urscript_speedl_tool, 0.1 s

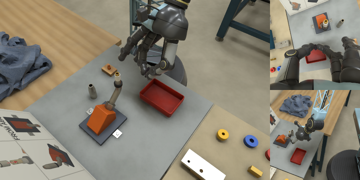R 41 403 366, -32 85 -42, -54 20 82, 4, tips 0 -14 175, 30 95 177, 0 14 177, -30 94 177. Camera 564, 1 80 59, 100 -1 0

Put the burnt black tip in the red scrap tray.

speedl(in_tool([-0.180, -0.047, 0.070, 0.11, 0.49, -1.29]), a=5)
rq_move(255)
set_thumb([0.000, 0.000, 0.000])
set_index([0.000, 0.000, 0.000])
set_middle([0.000, 0.000, 0.000])
set_ring([0.000, 0.000, 0.000])
